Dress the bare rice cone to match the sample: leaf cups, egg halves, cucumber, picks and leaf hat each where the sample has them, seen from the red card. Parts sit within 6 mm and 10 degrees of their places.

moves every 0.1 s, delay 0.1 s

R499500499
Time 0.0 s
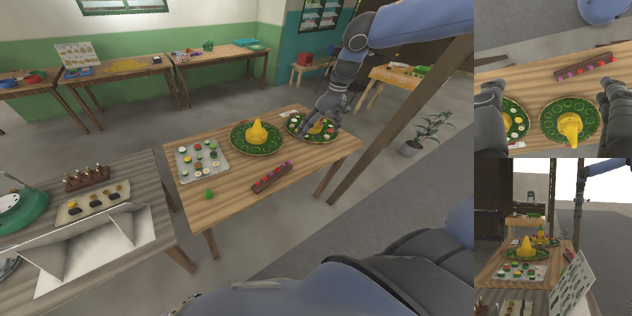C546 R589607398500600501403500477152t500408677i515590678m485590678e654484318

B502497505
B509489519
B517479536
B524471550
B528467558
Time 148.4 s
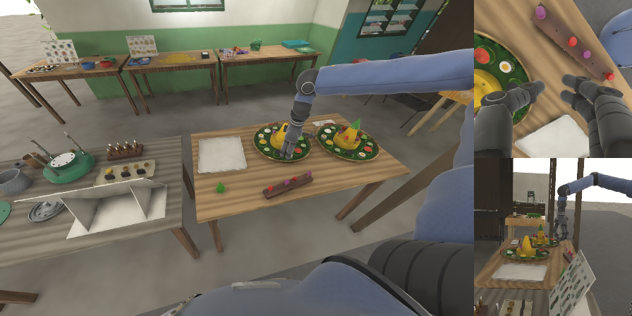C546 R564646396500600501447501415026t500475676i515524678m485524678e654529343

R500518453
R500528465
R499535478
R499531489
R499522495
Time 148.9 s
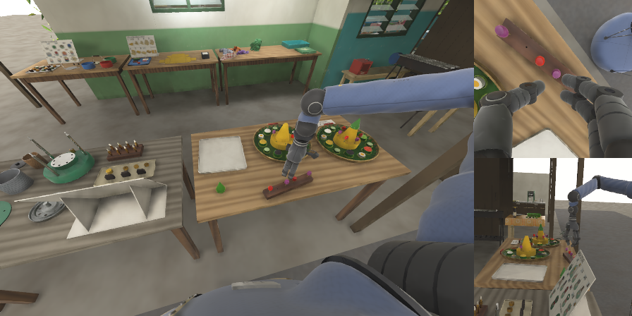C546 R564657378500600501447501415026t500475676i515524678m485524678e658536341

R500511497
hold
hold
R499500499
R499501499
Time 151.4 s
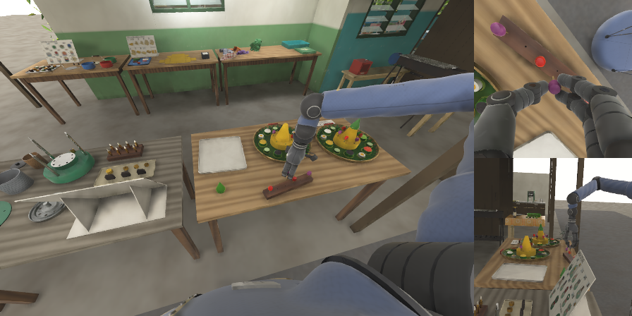C546 R565658382499600500446500416011t500482676i515517678m485514678e658538341

R509495551500509500500e490495510
R511498554501510500500e489495511
R511499554501510499500e485497515
R511500553501510499500e482498517
R510500554501510499500
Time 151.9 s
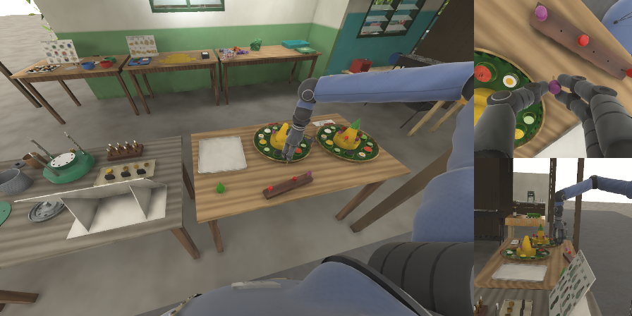C546 R571656410500600499432499426010t500482676i515516678m485514678e652535347

R511501554501510500500
R511501554501510500500
R511501553501510499500e476500520
R510501553502510499500e472499522
R509501550502510499500
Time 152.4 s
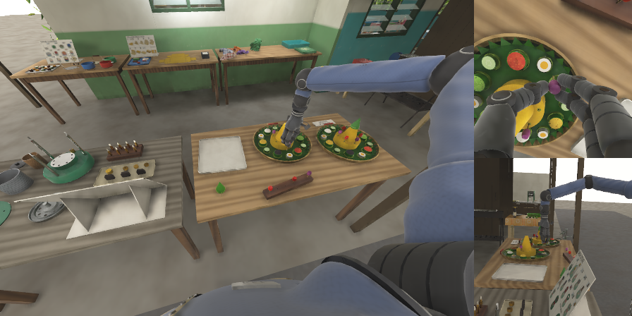C546 R577656439500600498420499440010t500482676i515516678m485514678e640535357

R508501544501510499500
R506500533501508499500
R504501522502506499500
R502501511
R500500503501501500500
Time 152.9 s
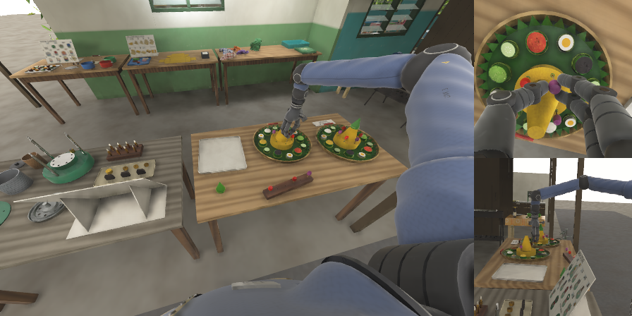C546 R581657457500600499412500452010t500482676i515516678m485514678e628537366

hold
hold
R499504498
R498509498
R499510498
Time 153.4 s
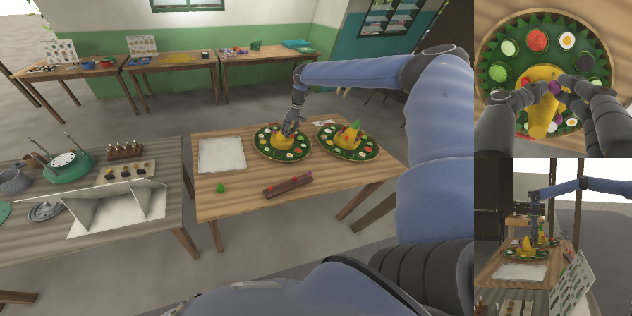C546 R581658458500600500412500453010t500482676i515516678m485514678e628537366

R499507498
R499504498
R499503499
R499503500
R499503500
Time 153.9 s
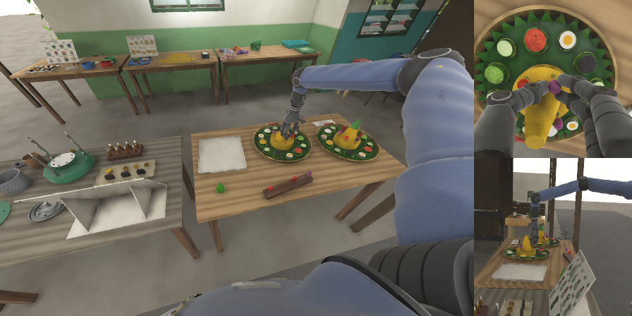C546 R581661458500600500412500453010t500482676i515516678m485514678e627539367

R499504499
R499504499
hold
hold
hold
R500504499
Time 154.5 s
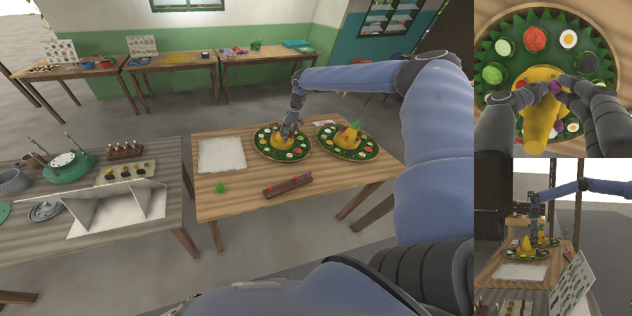C546 R580663458500600500412500453010t500482676i515516678m485514678e627540367

R500508499
R500510498
R500510498t500508497i500493498m500494498
R500507498t500503499i500498499m500498499
R500504499t500499500i500501500m500501500e498499501
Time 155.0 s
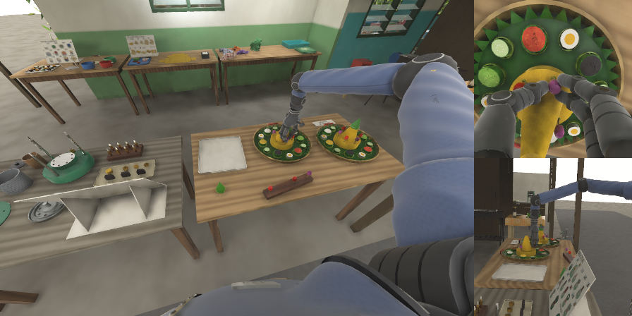C546 R581667458500600500412500453010t500482676i515516678m485514678e627543367

Rt500498500i500502500m500502500
Rt500497500i500503500m500503500
Rt500496500i500504500m500504500
Rt500494500i500506500m500509500
Rt500496500i500504500m500507500
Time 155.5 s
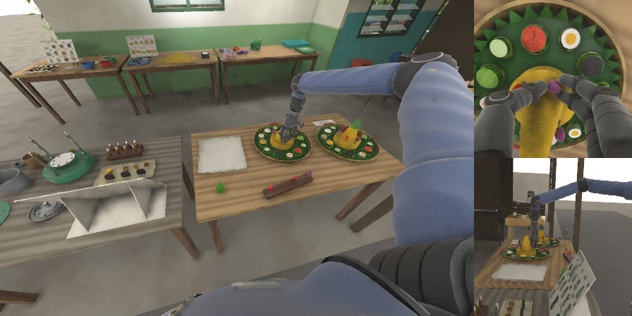C546 R581668458500600500412500453017t500479676i515520678m485517678e626542368

Rt500498500
Rm500501500
hold
hold
R499494499
R499486499
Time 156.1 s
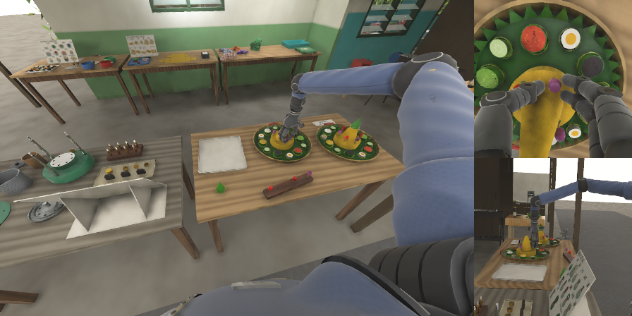C546 R581668458500600500412500453026t500475677i515524678m485524678e626542368

R499473496500501500500
R499463491500503500500
R498461479500505500500
R497467464500507499500
R497477453500509499500e531490476
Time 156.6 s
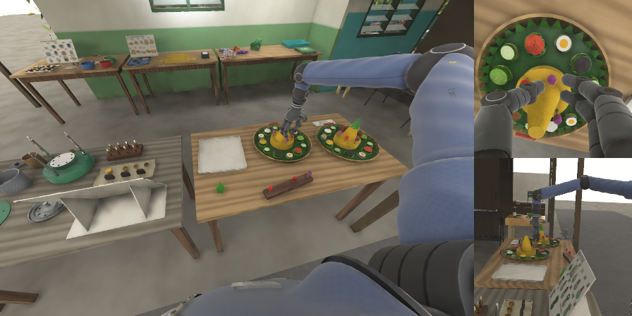C546 R580652452500600500410500457026t500475677i515524678m485524678e635534361

R496485448500509500500e530490475
R496492445499509500500e527486475
R496496443498509500500e525491476
R496498443499509500500e525498476
R496501442499509500500
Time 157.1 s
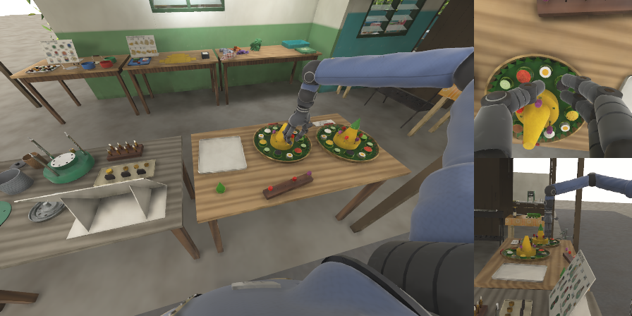C546 R579646427501600501404501471026t500475677i515524678m485524678e648530350

R496502442499509500500
R496504443499509501500
R496510445499508501500e519508479
R496516446498508500500
R496523453498509500500
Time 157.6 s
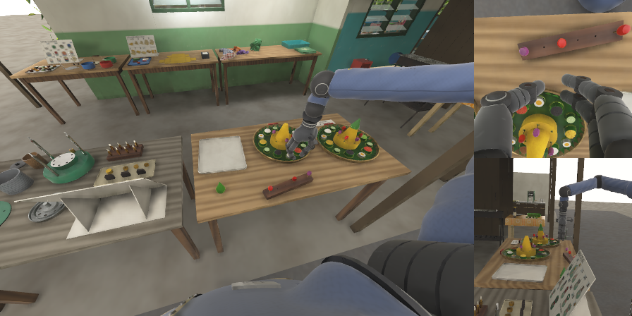C546 R577648398500600502401500487026t500475677i515524678m485524678e661534337

R497531463499509500500
R498531476499508500500
R498525488500506500500
R499515495500504501500
hold
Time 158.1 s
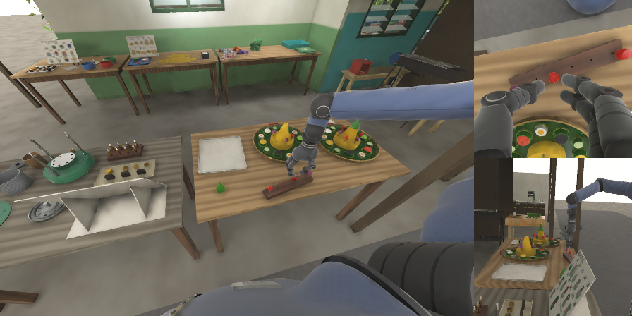C546 R576662382501600500400501502026t500475677i515524678m485524678e664540334

R500501499
hold
R499501499
R499504499
R500509500
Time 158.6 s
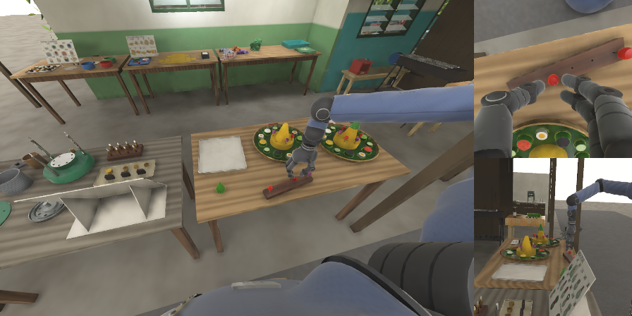C546 R576663382500600500400500503026t500475677i515524678m485524678e664541334

R500514501
R499518500
R499518499
R500514499t500501500i500498500m500499500
R499509499t500505500i500494500m500494500
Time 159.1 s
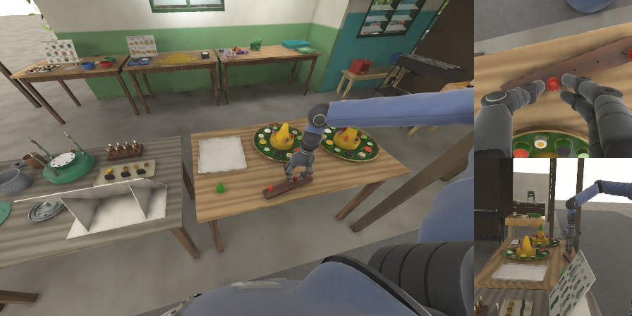C546 R576671382500600500400500503026t500475677i515524678m485524678e663544336

R499505499
R499502499t500505500i500494500m500494500
Rt500505500i500494500m500494500
Rt500501500i500494500m500494500
Rt500499500i500499500m500494500
